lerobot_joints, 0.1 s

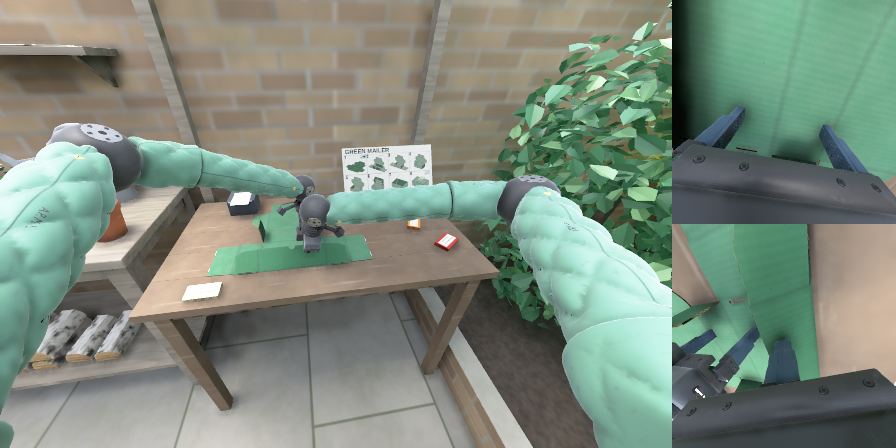R joints 87 34 -98 110 -114 70 -10, 766 -9 853, 34 15 -93, -94 0 -34, 0. L joints 102 13 -125 76 -69 63 -36, 894 -9 815, 0 0 -100, 100 0 0, 104. Torso joints 604. Base. Head -9 34. Camera 146 -14 1381, 81 -12 -57, -15 -99 0
{"right_j1.pos": 86.8, "right_j2.pos": 33.7, "right_j3.pos": -97.6, "right_j4.pos": 109.8, "right_j5.pos": -114.2, "right_j6.pos": 69.5, "right_j7.pos": -10.2, "right_grip.pos": 0, "left_j1.pos": 101.9, "left_j2.pos": 13.3, "left_j3.pos": -124.6, "left_j4.pos": 76.2, "left_j5.pos": -69.5, "left_j6.pos": 62.9, "left_j7.pos": -35.6, "left_grip.pos": 95, "t1.pos": 604.0, "forward.pos": 0.0, "left.pos": 0.0, "turn_left.pos": 0.0, "pan.pos": -8.5, "tilt.pos": 34.3}

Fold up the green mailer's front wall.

{"right_j1.pos": 87.7, "right_j2.pos": 34.5, "right_j3.pos": -97.0, "right_j4.pos": 112.9, "right_j5.pos": -113.9, "right_j6.pos": 71.2, "right_j7.pos": -8.4, "right_grip.pos": 0, "left_j1.pos": 101.0, "left_j2.pos": 13.1, "left_j3.pos": -125.2, "left_j4.pos": 76.1, "left_j5.pos": -70.1, "left_j6.pos": 61.9, "left_j7.pos": -35.2, "left_grip.pos": 96, "t1.pos": 602.3, "forward.pos": 0.0, "left.pos": -0.1, "turn_left.pos": 0.0, "pan.pos": -8.5, "tilt.pos": 34.4}
